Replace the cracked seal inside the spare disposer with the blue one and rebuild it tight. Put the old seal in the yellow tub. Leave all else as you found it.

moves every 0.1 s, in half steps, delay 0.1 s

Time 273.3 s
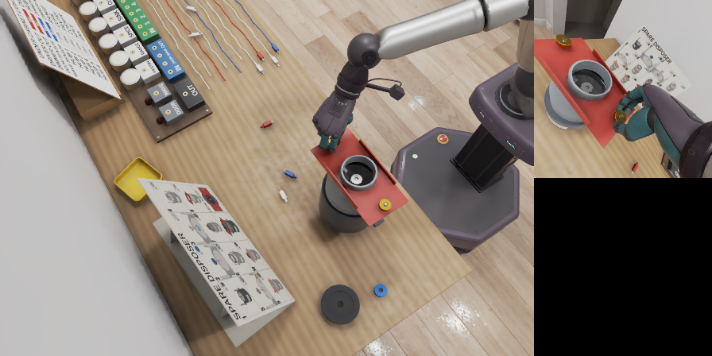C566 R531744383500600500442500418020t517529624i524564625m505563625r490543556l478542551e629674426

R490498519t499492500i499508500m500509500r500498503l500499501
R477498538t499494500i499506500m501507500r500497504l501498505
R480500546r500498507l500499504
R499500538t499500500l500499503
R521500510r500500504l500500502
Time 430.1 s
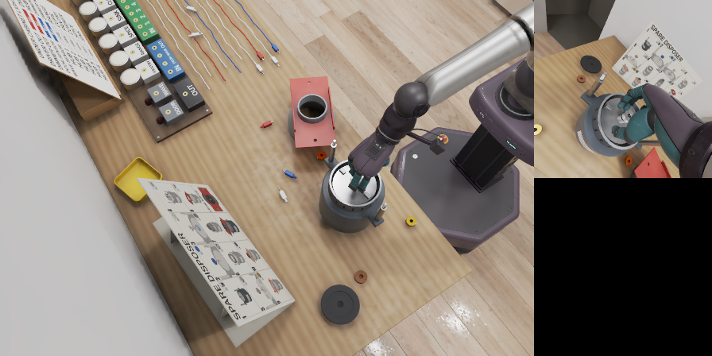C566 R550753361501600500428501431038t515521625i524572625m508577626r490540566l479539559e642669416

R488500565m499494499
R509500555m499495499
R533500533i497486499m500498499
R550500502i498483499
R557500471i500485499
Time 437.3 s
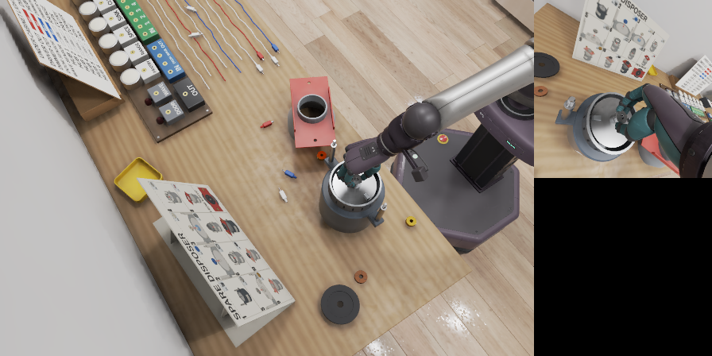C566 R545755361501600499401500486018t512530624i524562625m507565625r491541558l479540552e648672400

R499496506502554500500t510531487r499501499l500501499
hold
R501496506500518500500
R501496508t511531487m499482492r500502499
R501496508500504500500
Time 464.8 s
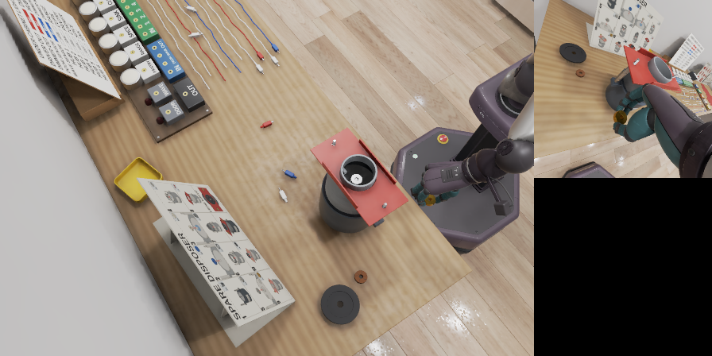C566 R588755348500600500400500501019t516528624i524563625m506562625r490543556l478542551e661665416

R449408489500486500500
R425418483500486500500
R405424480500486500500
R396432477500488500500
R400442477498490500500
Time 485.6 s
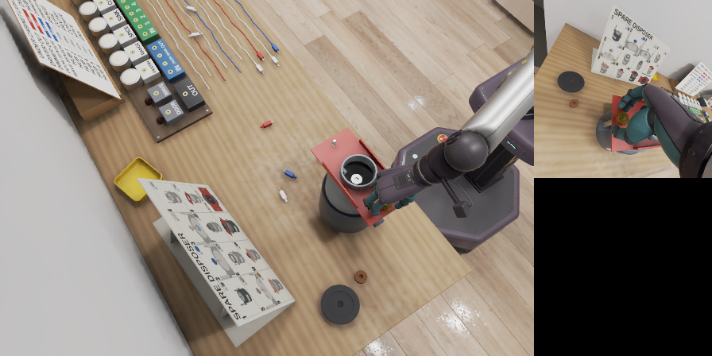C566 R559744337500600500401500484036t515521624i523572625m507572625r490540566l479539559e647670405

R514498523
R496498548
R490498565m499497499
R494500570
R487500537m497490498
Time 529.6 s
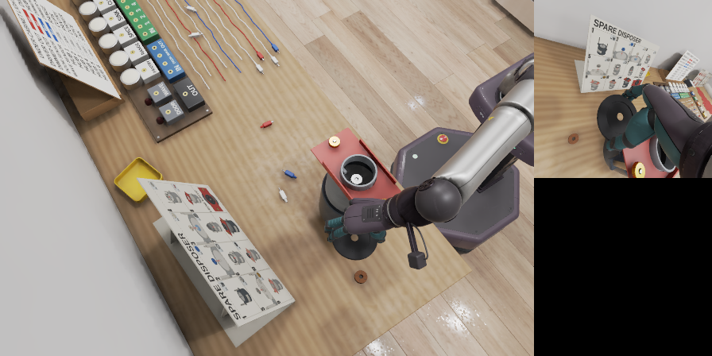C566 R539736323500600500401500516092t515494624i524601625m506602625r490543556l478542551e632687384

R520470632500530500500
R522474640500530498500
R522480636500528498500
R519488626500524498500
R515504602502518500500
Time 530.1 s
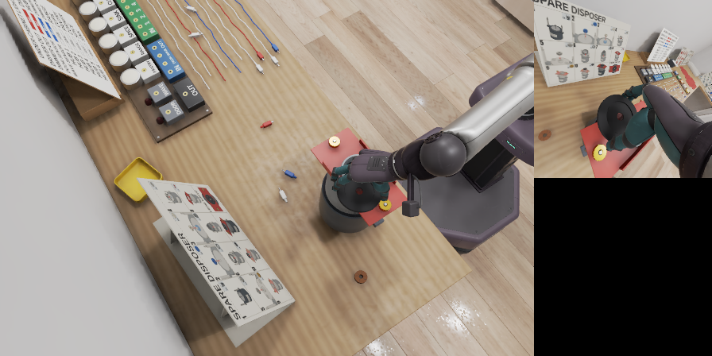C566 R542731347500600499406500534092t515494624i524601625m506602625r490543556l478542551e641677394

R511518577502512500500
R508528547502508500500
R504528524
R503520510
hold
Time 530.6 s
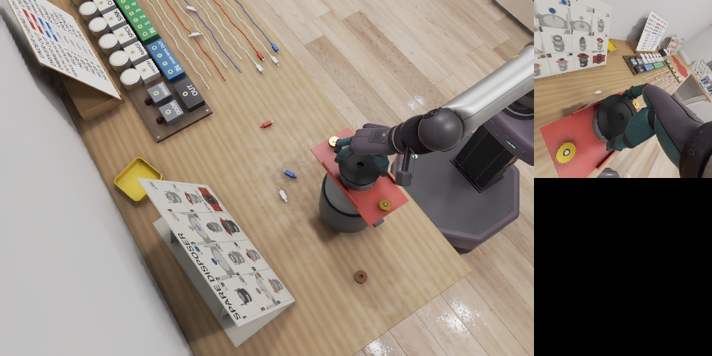C566 R544734362500600500409500543092t515494624i524601625m506602625r490543556l478542551e645672400

hold
Rt500521502m501490501
hold
hold
R500500504
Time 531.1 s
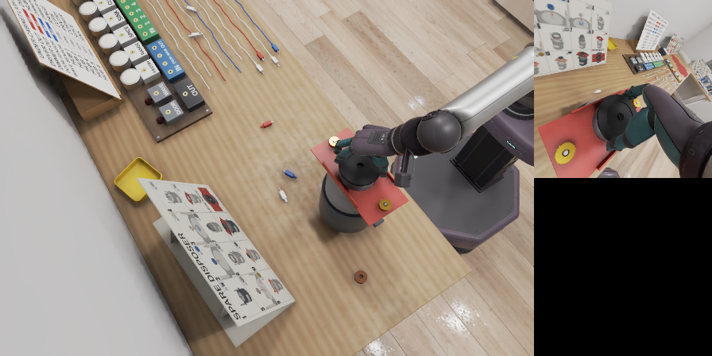C566 R545736362500600500410500543092t515494624i524601625m507602626r490543556l478542551e645672400

R502504504
R502506504
R502506504
R502504502
R502504502
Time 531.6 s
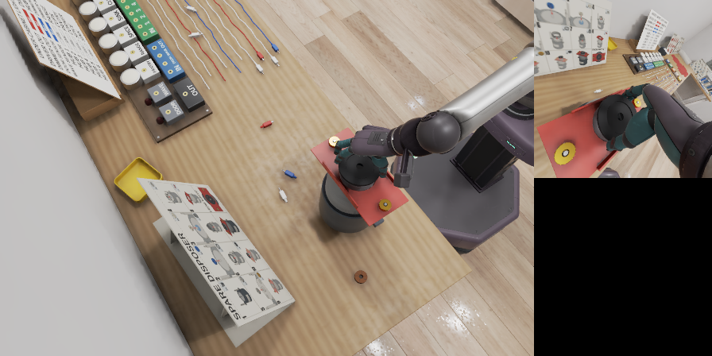C566 R545737362500600500410500543092t515494624i524601625m507602626r490543556l478542551e645672400

R502504502
R502506502
R502506504
R500508502
R500510502
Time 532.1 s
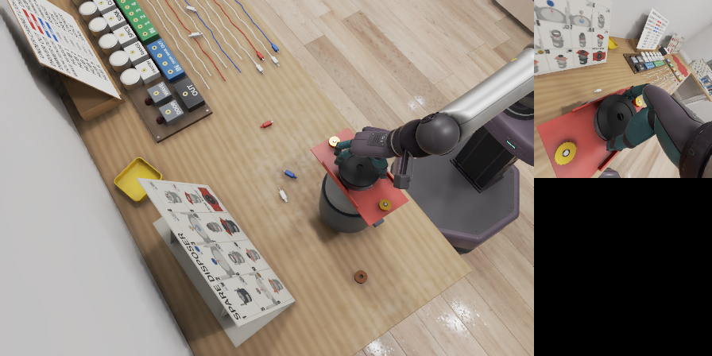C566 R545738362500600500410500543092t515494624i524601625m507602626r490543556l478542551e645673400

R500512502i498487502
R502510502
R502508504
hold
R502504504
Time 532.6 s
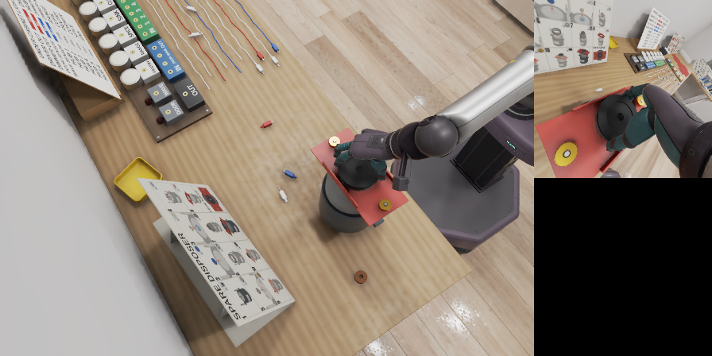C566 R545740362500600500410500543092t515494624i524601625m507602626r490543556l478542551e645673400

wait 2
Rt500514502i499491502m500493500
R502500502t500504501i500497501m500498500
R502486502t500499500i500501500m500501500
R502470502t500497500i500503500m500503501
R502454502t500495499i500505499m500503500
R500448502m500503500r500499502l500499501
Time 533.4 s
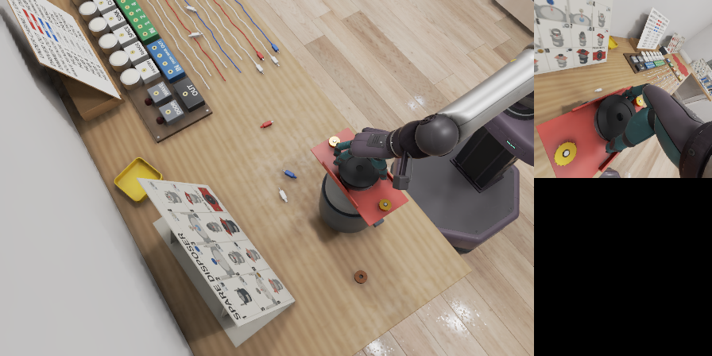C566 R545738362500600500410500543096t515490624i524605625m506604626r490543556l478542551e645673400

R500460502i500501500r500498506l501498505
Rt501500500r500499504l500499504
Rt500501500r501497504l501499506
R502496504r501498504
Rl501499504
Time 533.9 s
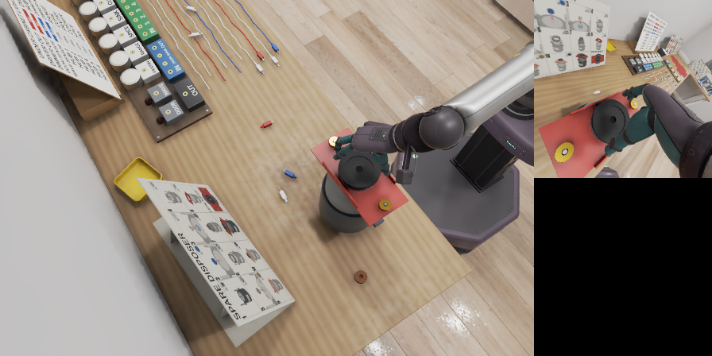C566 R545732362500600500410500543096t515487623i524606624m507606626r490540562l478540557e646672401

Rr500500502l500500502
R500494496498498500500t500515502i499485502m500488500r499501502
R501484484
R503480464500496500500i500487500m500489499
R507484440500494500500t500505500i500491499m500489499
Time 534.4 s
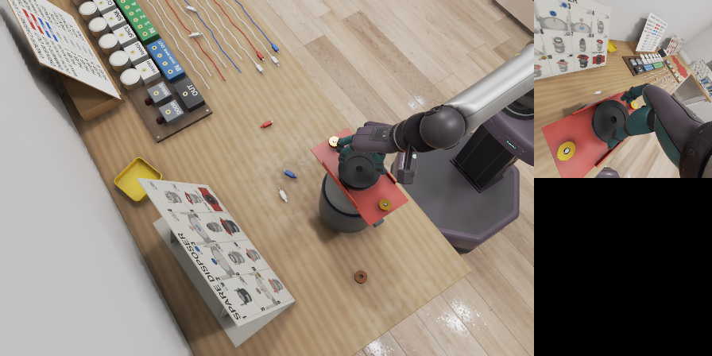C566 R545731360500600500409500542078t515500625i523592626m506595626r490540566l478539560e645672401

R510492415500492500500i500498499m500489500
R511498393500490500500t500502498i500496500m500495500
R512508383500488500500t500498499
R512522383500486500500t500505500i500493500m500496499r500500499l501500499
R510540386500484500500t500502500i500499500m500499500r500501500l501500500
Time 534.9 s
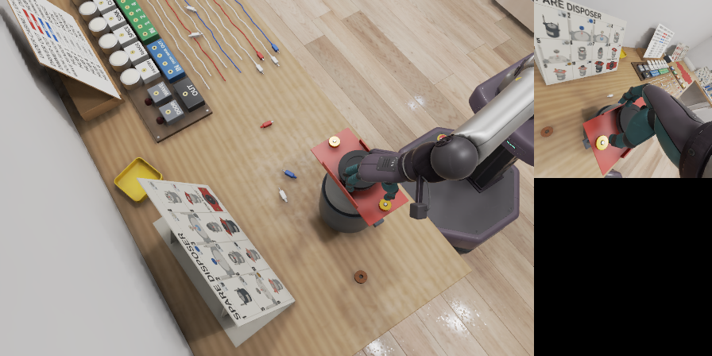C566 R547730341500600500407500536066t515504624i523584625m506586625r490540566l478539560e642677392

R509558392498484500500t500510500i500497500m500496500r500500499l500500499
R509576396498482500500t500503500i500502500m500501501r500500501l500500501
R510588405498482500500
R509600416500482500500
R508612432500482500500
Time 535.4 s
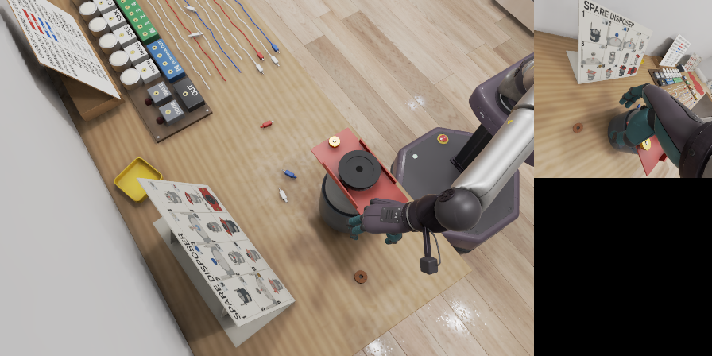C566 R548744319500600500403500525058t515510624i523583625m506584626r490540566l479539560e637687380

R506622452498482502500
R502630472498482502500
R503632488498482500500
R502634496500484500500
R502628500498486500500
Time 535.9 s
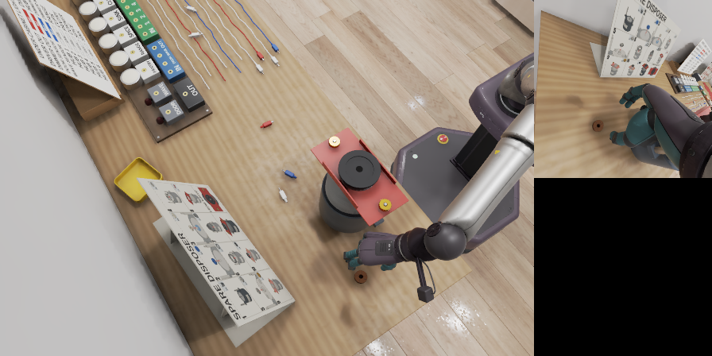C566 R549770310500600500401500512059t515510624i523584625m506584626r490540566l479539560e635695373

R502620502498488500500
R502602502
R502582504500494500500
R500556504e489522489
R500530504e490514495
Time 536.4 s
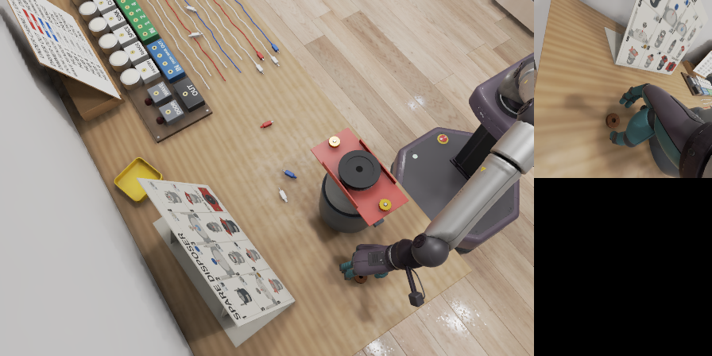C566 R549792310501600500400501505059t515510624i523584625m506584626r490540566l479539560e633701369

hold
hold
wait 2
R502506502t500505500i500495500m500495500
R502514502
R502522502t500505500i500495500m500495500
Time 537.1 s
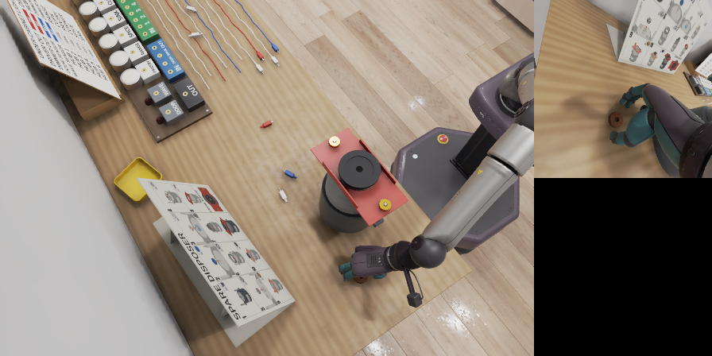C566 R549795310500600500400500505057t515511624i523583625m506583626r490540566l479539560e632703368

R502520504t500504500i500495500m500494500
R502514504t500504500i500495500m500494500
Rt500504500i500495500m500494500
Rt500504500i500495500m500494500
Rt500504500i500495500m500494500
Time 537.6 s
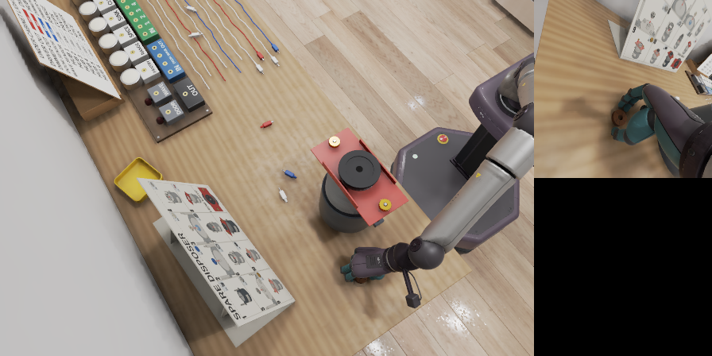C566 R549799310501600500400500505040t515518624i523574625m506573626r490540566l479539560e632704367

Rt500504500i500495500m500494500
Rt500504500i500495500m500494500
Rt500504500i500495500m500494500
Rt499500500i500495500m500499499
Ri500495500m500500499
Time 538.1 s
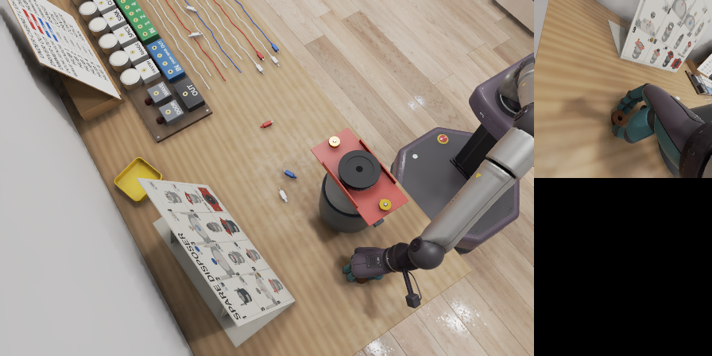C566 R549799310500600500400500505028t515522625i523566625m506566626r490540566l479539560e632704367

Rt500505499i500499500m500497499
Rt501512498i500498499m500494499r500500498l500500498
Rt502515497i499496498m500493498r500500497
R500498502r500500497l501500497
R500496502m499492497r500500497
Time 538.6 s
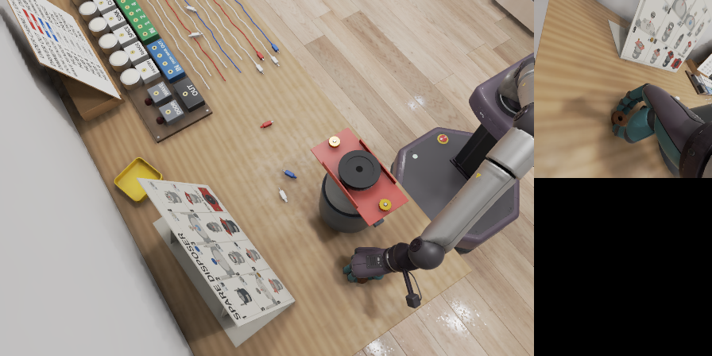C566 R550799310500600500400500505026t515524624i524564625m507565626r490540564l478539558e632704367

R500488502i499495499r500500497l501501497
R500478502r500500497
R502460502
R502442502r500501497l500500498
R502418502
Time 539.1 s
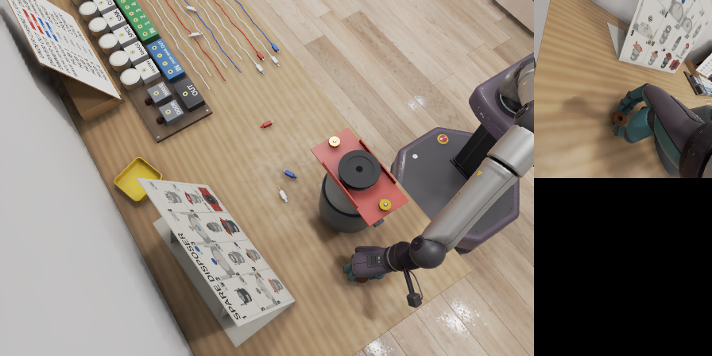C566 R549795310500600500400500505025t516524624i523564625m506565626r490540560l479540555e632703368

R500400502
R500382504t500513497r500501498l500501498
R502370504
R504364504
R507362507r500501499l500501499
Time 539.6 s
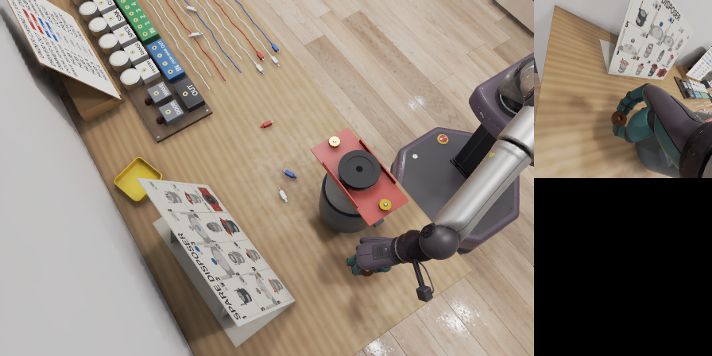C566 R549774310500600500400500505025t515524624i523564625m506565626r490541557l478541552e635695373

R513362509
R519362514
R526372518
R530384521
R530404521
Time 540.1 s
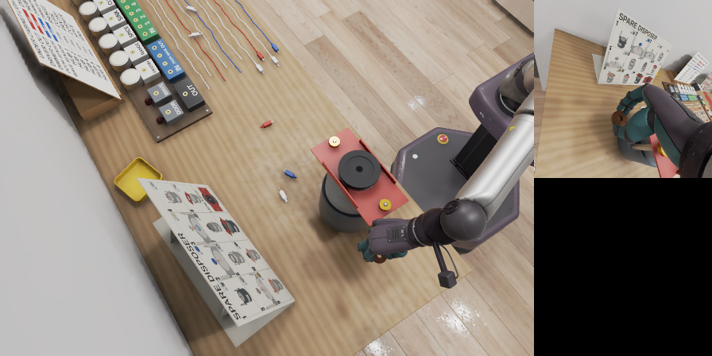C566 R553746312500600500400500505025t515524624i523564625m506565626r490542556l478542551e638687380

R528422519
R521444516
R515462511
R507478509
hold
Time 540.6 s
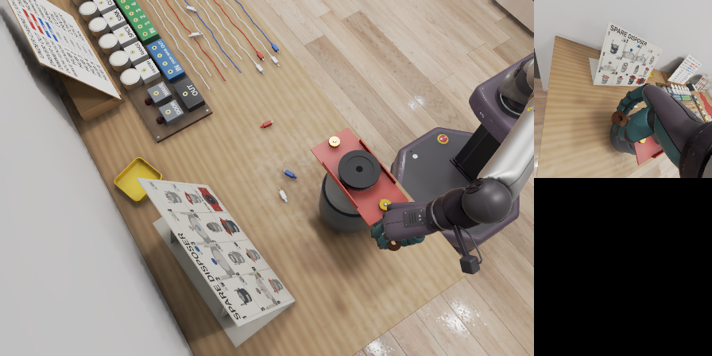C566 R557733315500600500400500505025t515524624i523564625m506565626r490542556l478542551e642682385

hold
hold
R502498502
B502496500
B506489500
B511480500
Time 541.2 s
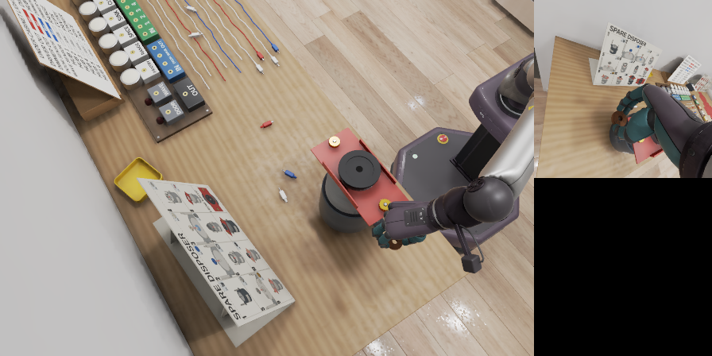C566 R557732315500600500400500505025t515524624i523564625m506565626r490542556l478542551e642681385

B515472500
B519465500
Rt499512498m500492497r499501500 B523459500
B526453499
B529448499
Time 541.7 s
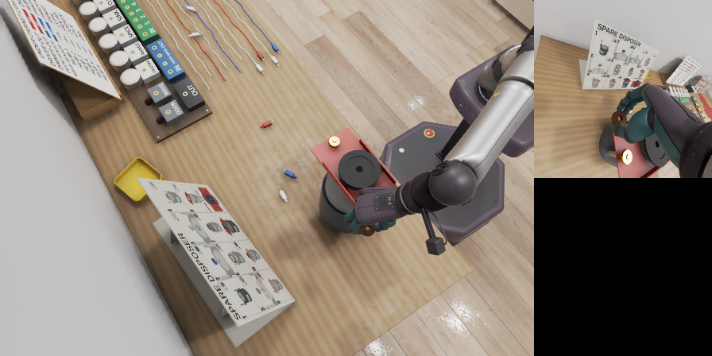C566 R542732324500600500400500505025t515524624i523564625m506565626r490542556l478542551e626682394

Rt501513497 B531444500
Rm500491497 B532441500
Rt501514497 B533440500
B534439500
Ri500495498m500491496 B534439500
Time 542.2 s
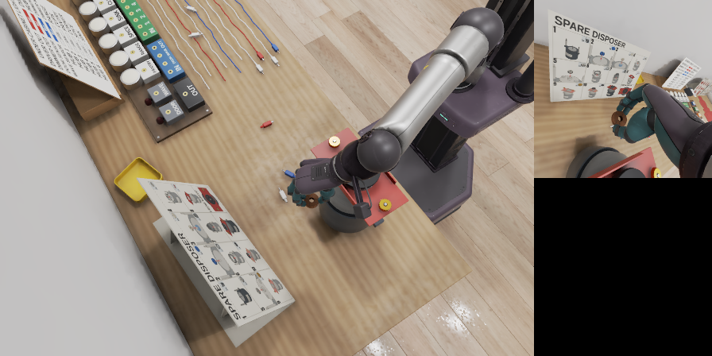C566 R511732342501600500400500505025t514524625i523564625m506564626r490543556l478542551e596682411

Rt501515496 B533440499
B531443499
Rt502516496i499495499 B529446500
Rm499490496 B527450500
B524456500
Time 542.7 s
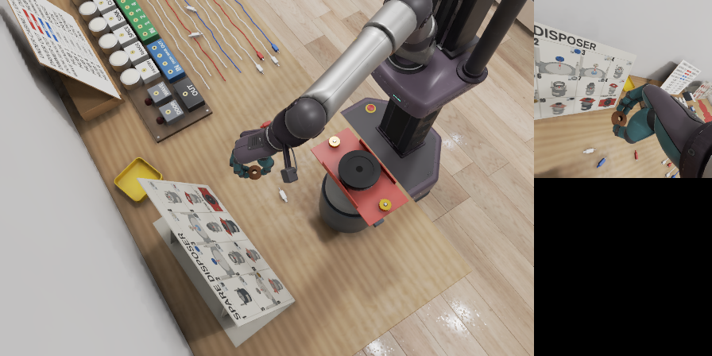C566 R480732359501600500400501505025t515524624i524564625m507565625r490543556l478542551e565681429

Ri499494498 B521463499
Rt501516496 B517469500
Rt501517496 B513476500
B508484500
B504493500
